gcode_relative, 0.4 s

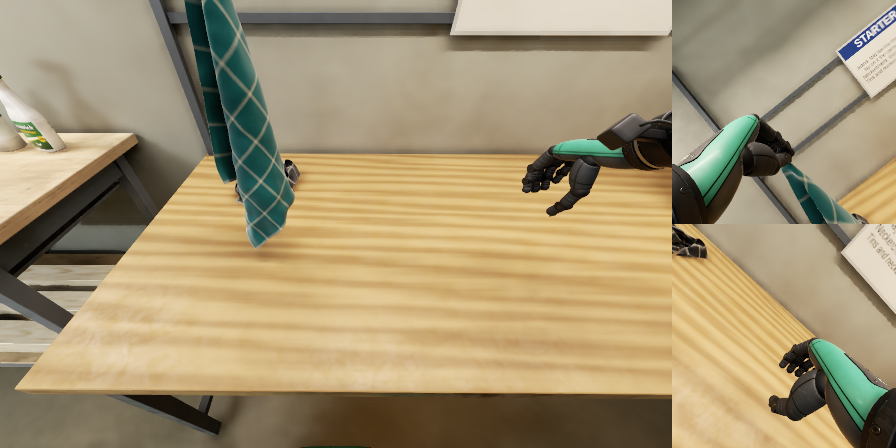R 503 -370 1017, 8 1 -100, 99 8 8, 45, tips 15 17 124, 21 77 125, 4 77 125, -13 77 122, -28 80 109. L 570 152 1402, 66 -13 -74, -72 17 -68, 0, tips 15 -47 124, 23 -52 126, 4 -45 124, -13 -47 122, -27 -49 110. Base. Head 0 35. Camera 151 0 1281, 73 0 -69, 0 -100 0

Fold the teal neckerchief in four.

T2 G91 G1 X-3.0 Y-21.2 Z25.6 A-1.7 B-1.7 C5.8 S0.0
